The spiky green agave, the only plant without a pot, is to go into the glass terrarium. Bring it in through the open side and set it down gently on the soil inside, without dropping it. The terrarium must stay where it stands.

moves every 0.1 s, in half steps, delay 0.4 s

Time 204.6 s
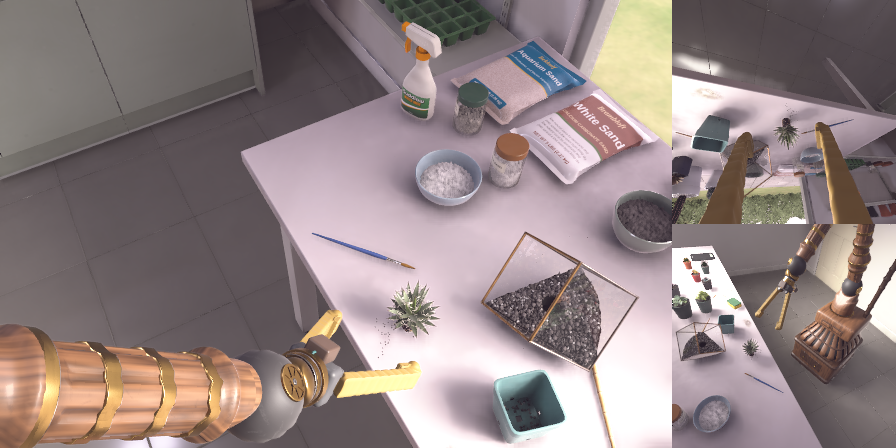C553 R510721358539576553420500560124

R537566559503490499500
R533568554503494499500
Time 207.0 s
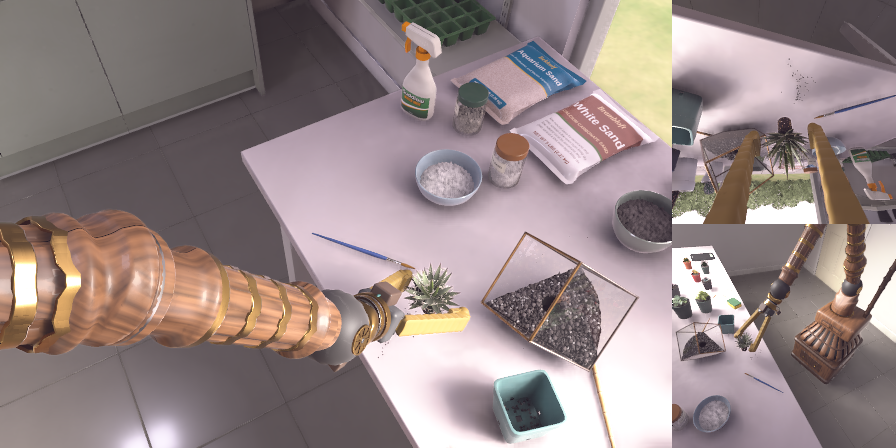C553 R536732384552569550428505569096

R518486501504518493500
R519486504504518493500
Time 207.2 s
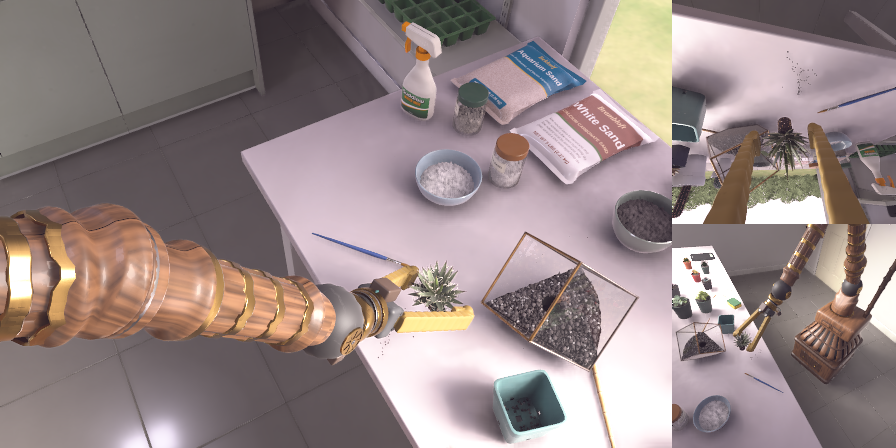C553 R538730384557567548432505573096

R520484505503518490500
R526482503504522489500
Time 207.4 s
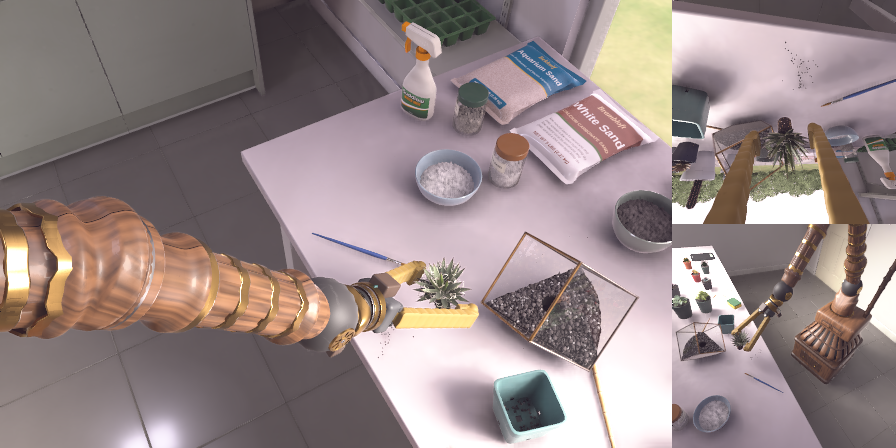C553 R540729385562564545437506578096

R532480505507530488500
R536480505508534486500
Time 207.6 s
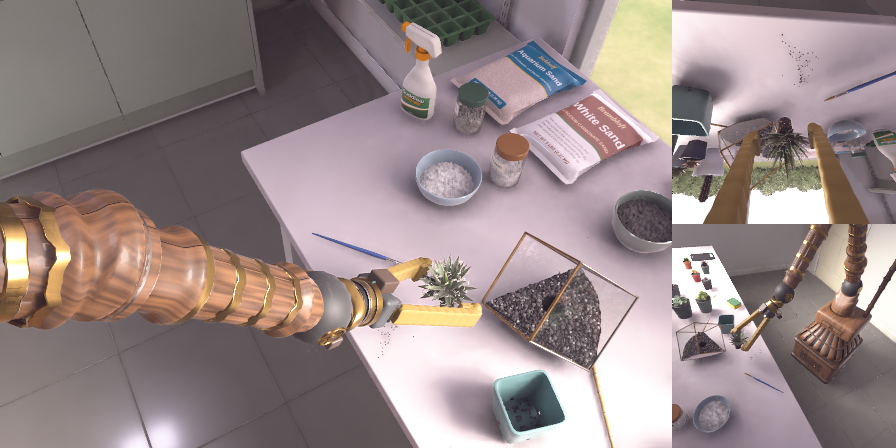C553 R542727385566562542443506582096

R535480504506534485500
R534484501507536483500
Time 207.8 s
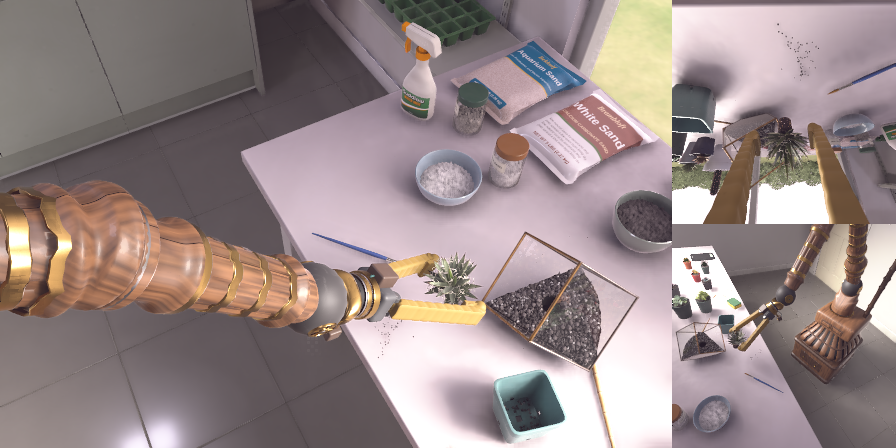C553 R545725386572559538449507586096

R533484503507536483500
R533488503506534485500
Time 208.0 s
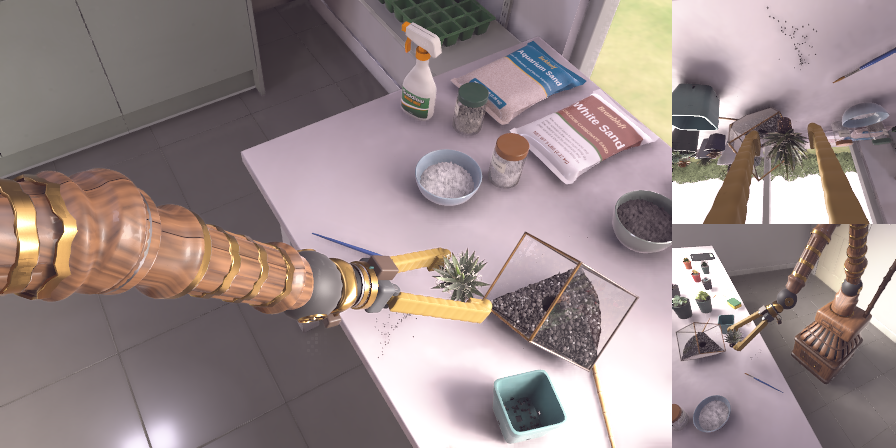C553 R549723386578554530461506592096

R533488503507534483500
R532494500507534483500
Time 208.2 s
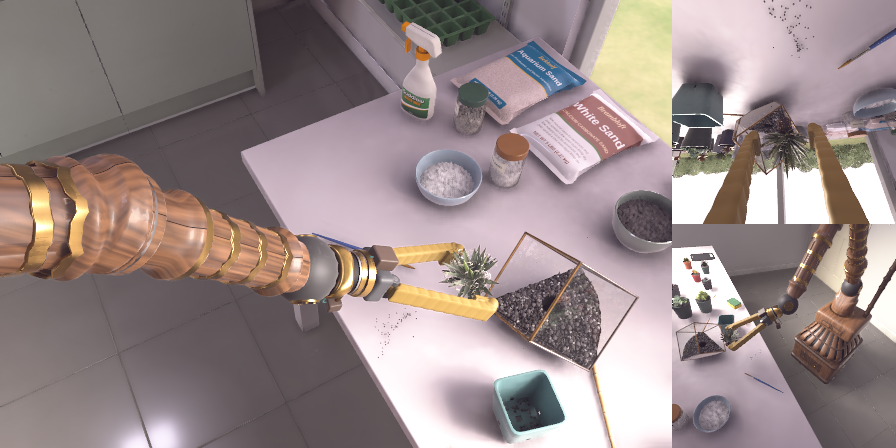C553 R553721386584549521473505596096

R530494501507534483500
R529496498506530485500
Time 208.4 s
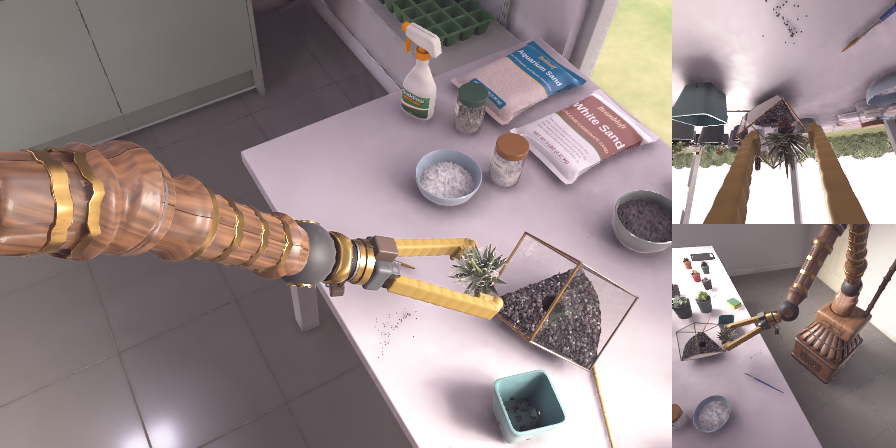C553 R556720387589545511486504599096

R526502499504524489500
R526506499502516492500
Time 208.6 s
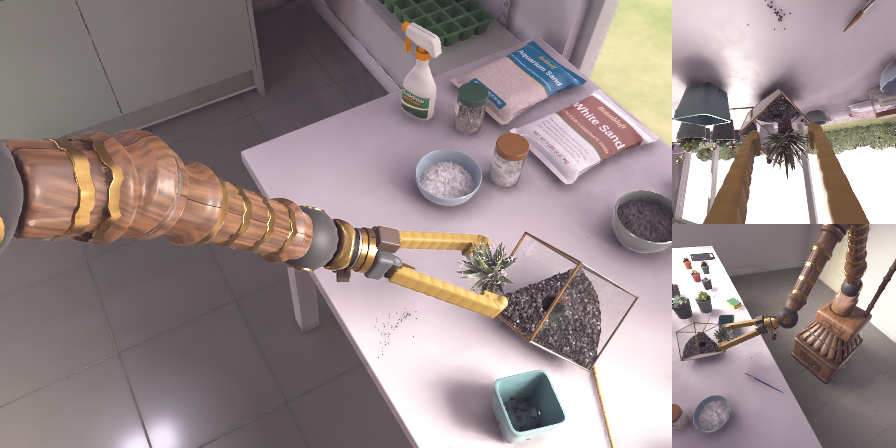C553 R560719387592539500499502600096

R527506497
R518504497501502498500
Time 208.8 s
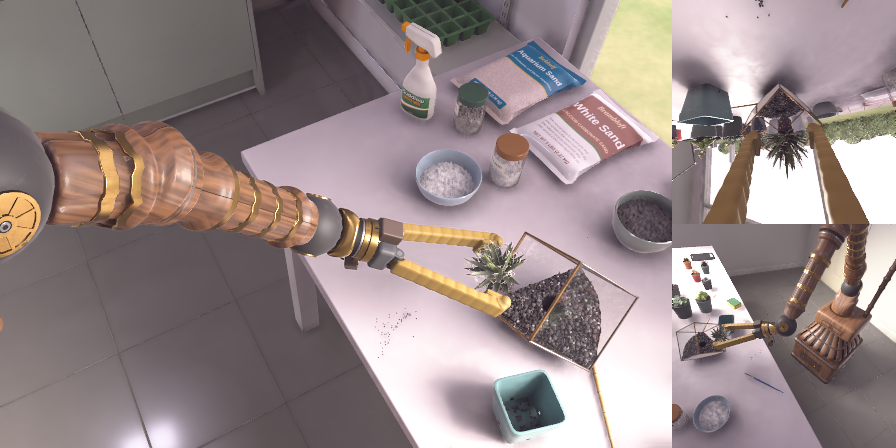C553 R563719387593535490511499599096

hold
hold
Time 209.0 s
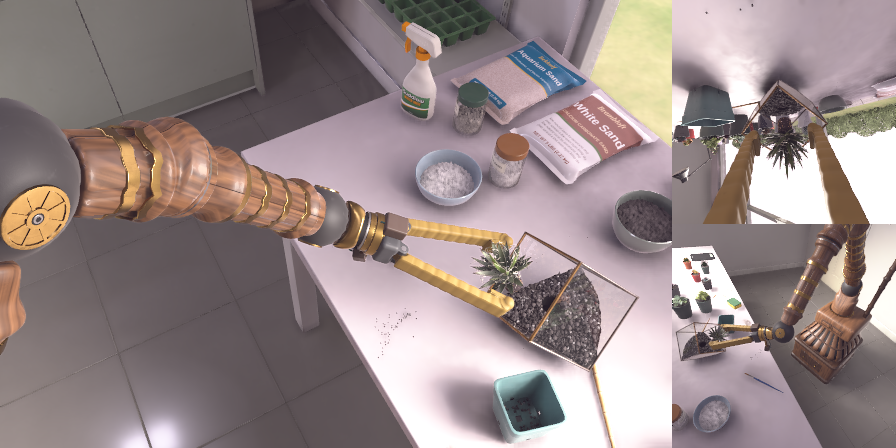C553 R566719386593532484518498598096

R500500500
hold
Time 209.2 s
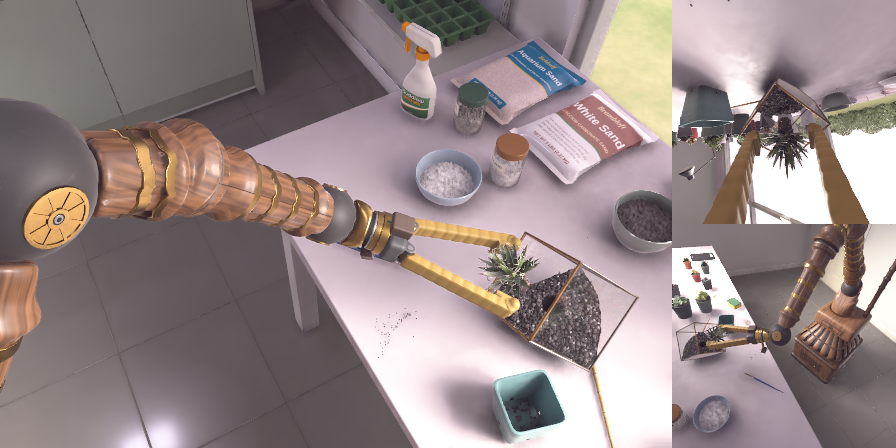C553 R568720386593532483519497598096

R505504499
R518510497
R534518494
